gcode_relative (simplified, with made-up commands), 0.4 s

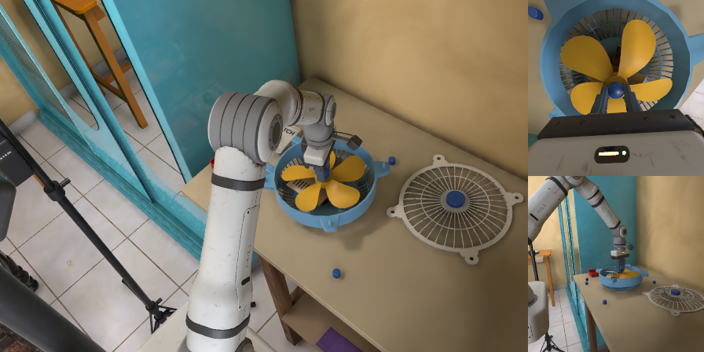R 582 208 99, 0 1 -100, -93 -36 0, 27. Camera 20 -334 1095, 36 51 -78, 68 -72 -16

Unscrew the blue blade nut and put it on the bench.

G91 G1 X0.5 Y0.1 Z0.2 A-0.2 B0.0 C45.7 S0.4
